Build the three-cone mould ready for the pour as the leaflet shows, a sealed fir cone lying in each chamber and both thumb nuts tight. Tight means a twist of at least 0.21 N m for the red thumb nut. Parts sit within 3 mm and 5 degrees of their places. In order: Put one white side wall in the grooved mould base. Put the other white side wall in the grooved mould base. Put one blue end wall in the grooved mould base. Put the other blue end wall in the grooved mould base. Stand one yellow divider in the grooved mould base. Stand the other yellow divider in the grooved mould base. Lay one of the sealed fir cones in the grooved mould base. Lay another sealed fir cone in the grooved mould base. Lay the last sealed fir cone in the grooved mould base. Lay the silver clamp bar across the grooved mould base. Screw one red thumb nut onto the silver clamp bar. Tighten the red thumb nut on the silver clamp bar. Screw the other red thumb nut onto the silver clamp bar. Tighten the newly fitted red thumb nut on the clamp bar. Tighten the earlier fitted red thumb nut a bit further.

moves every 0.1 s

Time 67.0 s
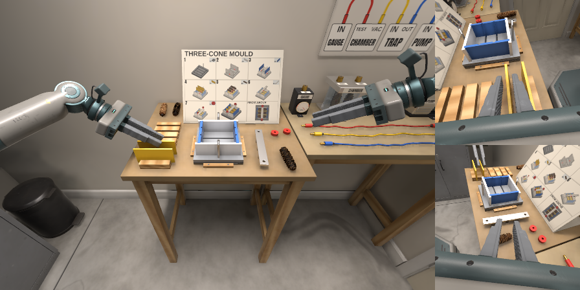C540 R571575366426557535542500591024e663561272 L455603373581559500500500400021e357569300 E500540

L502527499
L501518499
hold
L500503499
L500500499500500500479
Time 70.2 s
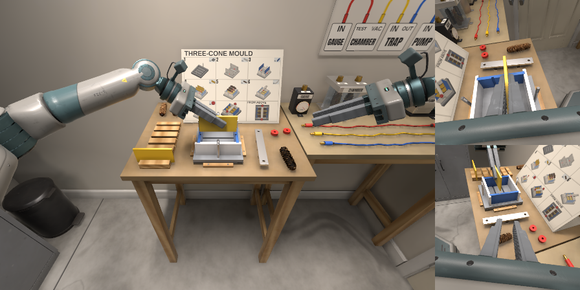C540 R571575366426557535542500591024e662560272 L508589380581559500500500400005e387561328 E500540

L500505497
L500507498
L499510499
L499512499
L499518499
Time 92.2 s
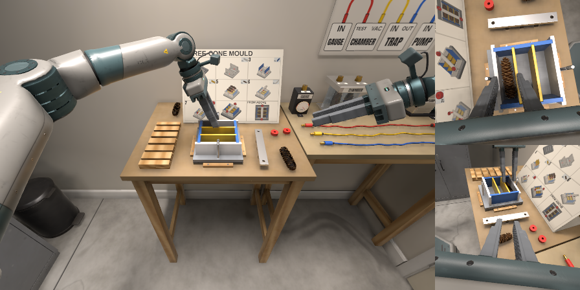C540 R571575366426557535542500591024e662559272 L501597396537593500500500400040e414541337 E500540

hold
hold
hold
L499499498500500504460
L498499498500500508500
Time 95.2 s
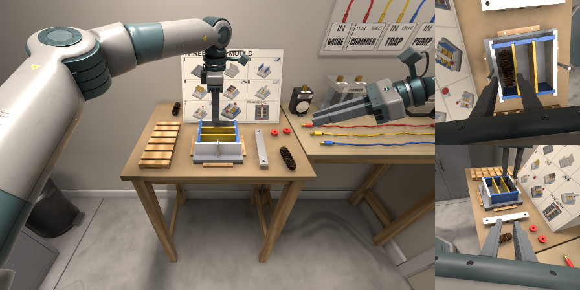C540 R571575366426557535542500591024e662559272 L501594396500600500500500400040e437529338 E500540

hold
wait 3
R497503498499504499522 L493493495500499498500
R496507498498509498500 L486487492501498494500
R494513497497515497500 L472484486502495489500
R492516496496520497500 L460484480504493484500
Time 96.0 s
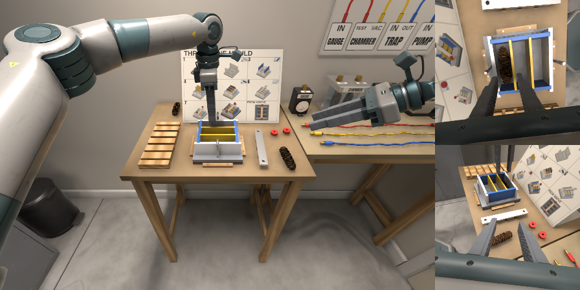C540 R570578366430559540551501586046e662559270 L496591394506600501502501400040e430527337 E500540

R491519495495523497500 L450486476505491480500
R491520495495525497500 L445486473505491477500
R491521495495525496500 L443486472505490476500
R492521494495526496500 L443486471504490476500
R492521494495526496500 L442486471504490476500e405525448
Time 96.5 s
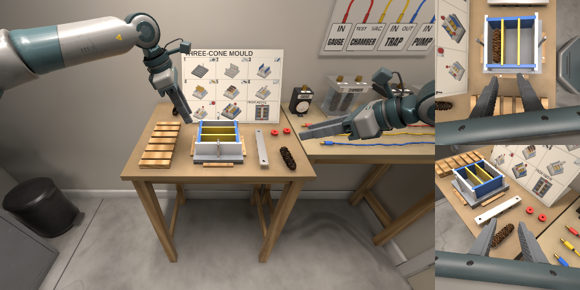C540 R567586364449566555575503566046e663558270 L476586385534594511516506401040e391531326 E500540

R493521494495526496500 L442485472504490476500e412525442
R493521494495526497500 L441485472505491476500
R493521494495526497500 L441484472505491476500
R493521493495526496500 L441484472505490476500
R493520493495526496500 L441484473504490476500
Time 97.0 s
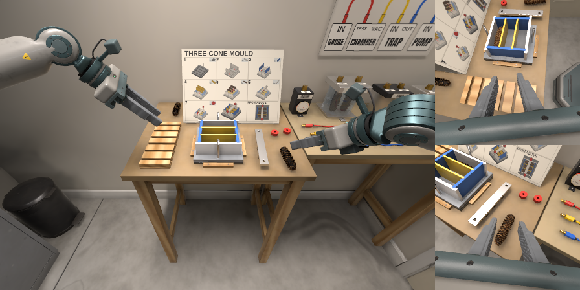C540 R565595362472572564593503537046e659560280 L455580375559578523530505405040e359542302 E500540

R494520492495526496500 L443484474504490477500
R495519492496525496500 L446485475504491478500
R496516493496521497500 L454487479504493482500
R496512494497517497500 L464489483503494486500
R498507496 L477492489502496491500
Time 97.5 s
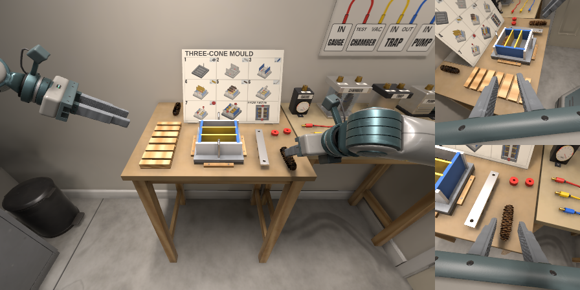C540 R563601360494576565600500509046e650562297 L436575367573560533541501409040e343552276 E500540

R499504498499506499500 L489495494501498495500
L496498497
R501500499
hold
hold
hold
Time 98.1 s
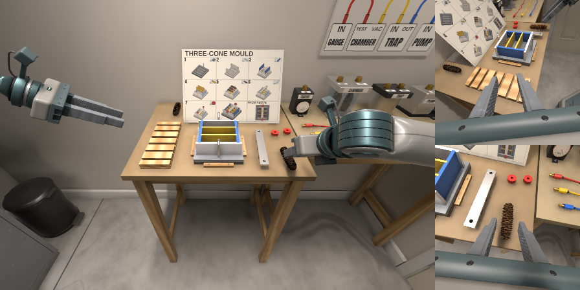C540 R563602360497577564600500505046e647563300 L434575366574557534542500409040e341553271 E500540

hold
R502499499 L501499499
hold
hold
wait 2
R501512499500499500500 L501498499
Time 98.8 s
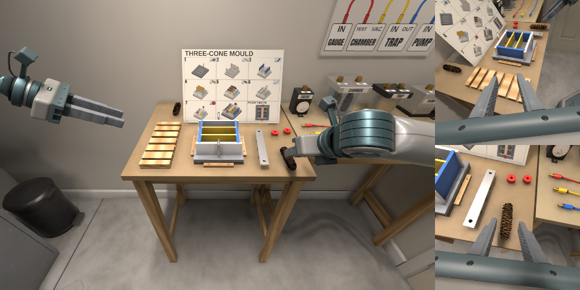C540 R563602360497577564600500505046e648563300 L434575366574557534542500409040e341553271 E500540

R501524500500498500500
R501533500e505516493
R501533500 L501499499
R500523499
hold
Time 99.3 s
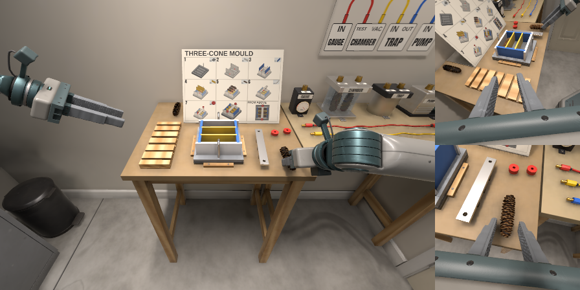C540 R563613360496577564600500507046e649567298 L434575366574557534542500409040e341553271 E500540

hold
R500501499500500500460
R500500499500500500460
R501500499500500500462
hold
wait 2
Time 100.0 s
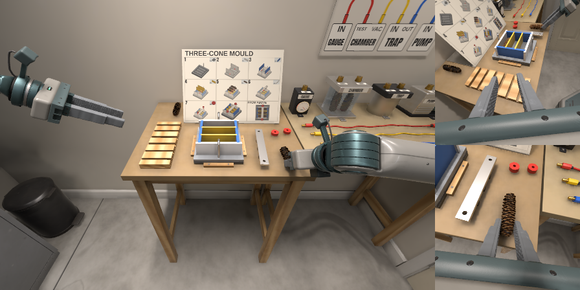C540 R563613360496577564600500507028e649568298 L434575366574557534542500409040e341553271 E500540

R500487499
R500473499
R499453500500499500500
R497441500499498499500
R488438503498491497500e492463513 Le501500502
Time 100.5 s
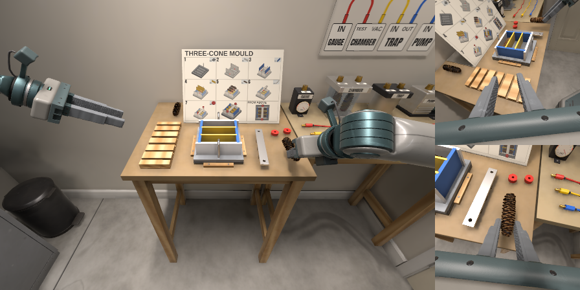C540 R563601360495577564600499508028e648563299 L434575366574557534542500409040e341553271 E500540

R476444505495484495500e484463520
R465460508493476493500e479469524
R458475510491471491500
R455487510491468490500
R454492510490467490500
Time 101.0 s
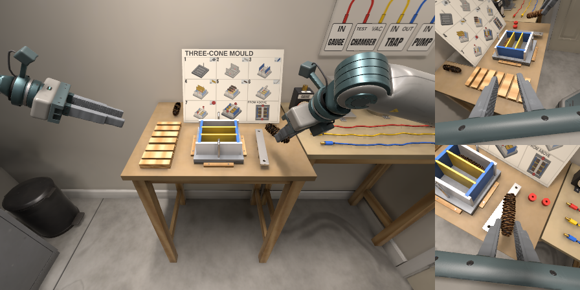C540 R549588364485584552591491540027e641551308 L434575366574557534542500409040e341553271 E500540

R453494510490466490500
R454495510490466490500
R454495510490466490500
R455495510491467490500
R455495510491467490500
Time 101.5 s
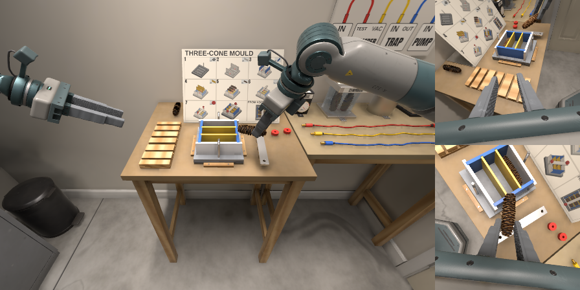C540 R532586368479592532563489576027e626547321 L434575366574557534542500409040e341553271 E500540

R455495510491467490500
R456495510491467490500
R457495509490467490500
R459495509491467490500
R461494509491469490500
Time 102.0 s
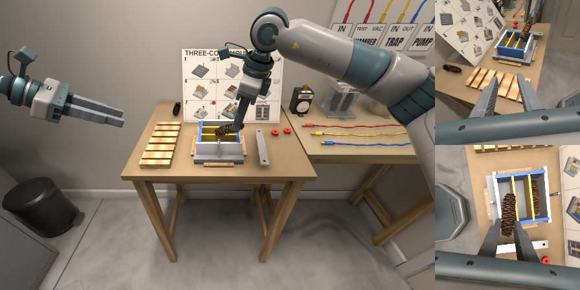C540 R515585372483598510524494597027e605544333 L435575366574557534542500409040e342553271 E500540

R467495508493473492500
R474496506494479494500
R484497503497486496500
hold
hold
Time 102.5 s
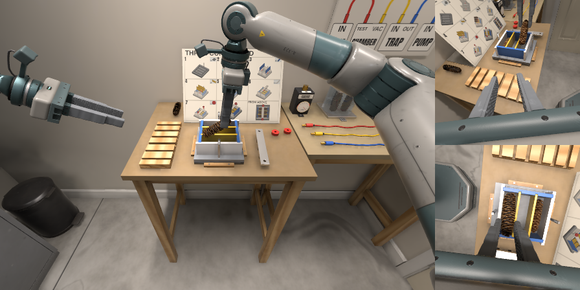C540 R507584374489599500500500600027e588541338 L435575366574557534542500409040e342553271 E500540

hold
hold
hold
R500508499
R501516500500501501500
R501524500
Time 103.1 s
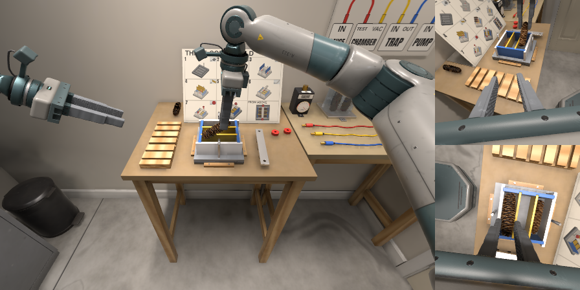C540 R507586374489599501500500600027e588542338 L435575366574557534542500409040e342553271 E500540

R501526500500502501500
R500525499
R500522499
R500518499
R500515499
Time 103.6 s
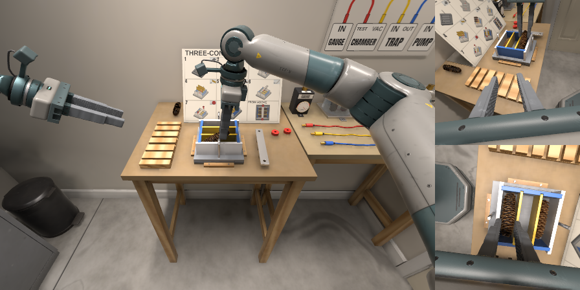C540 R506596374488599501502500600027e589547338 L435575366574557534542500409040e342553271 E500540

R500510499
hold
hold
hold
hold
R501499499500500500513
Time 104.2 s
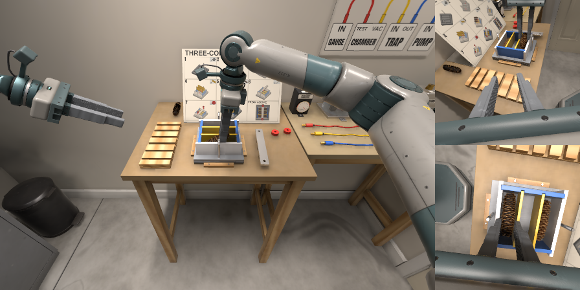C540 R506598374488599501502500600027e589549338 L435575366574557534542500409040e342553271 E500540

hold
hold
hold
hold
hold
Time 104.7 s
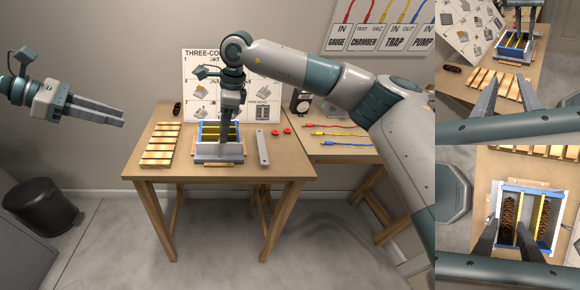C540 R506598374489599501502500600040e589549338 L435575366574557534542500409040e342553271 E500540

hold
R502487498501500501500e502491499 L504502510500496500497e504496508
R507476498501501503500 L508506522500491500497
R522470496502503508500 L512512539501484500500
R540472494503507514500 L515517551501479500500
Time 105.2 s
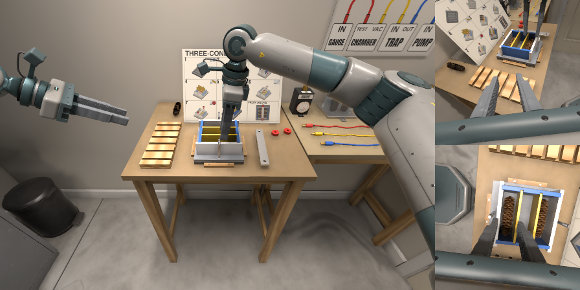C540 R508593374486599502503499600040e593546337 L436577371572557539548500412037e343552274 E500540

R555477491504509520500 L517519559502475499500
R564481490505511523500 L519519563502473499500
R567482489505511524500 L519519564502473499500
R567483489505512524500 L518519564502472499500e527495548
R567483489505512525500 L516520564502472499500e533498553
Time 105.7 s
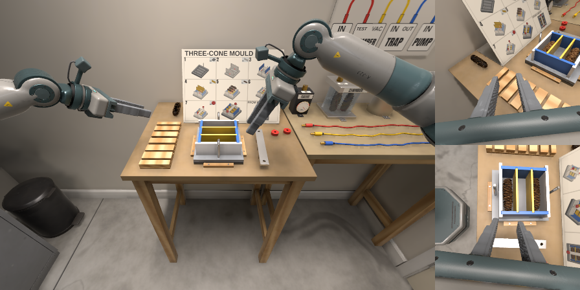C540 R530585371460591512517495598040e625554322 L442585395555557561574500433037e349551288 E500540

R568483490505512525500 L516520565502472499500
R569482490505511525500 L517520564502472500500
R569482490505511524500 L516520564502472500500
R567482490505511524500 L516520564503472500500e552521558
R564482491505511523500 L515520563503471499500
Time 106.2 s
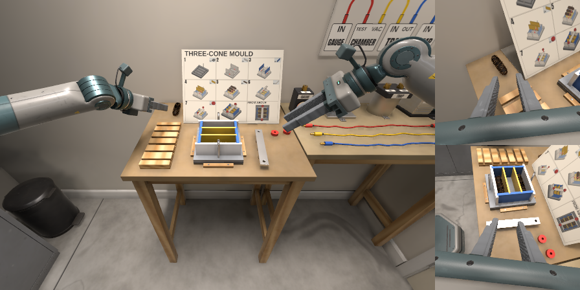C540 R555579368436573525533497594040e652563293 L448593419531556577593500463037e364555309 E500540

R555484492505509519500 L514520561503472499500
R544486494504508515500 L513519558502473499500e564518550
R528491496502505510500e515500466 L511517549502477499500
L508514539502481500500
L505508524
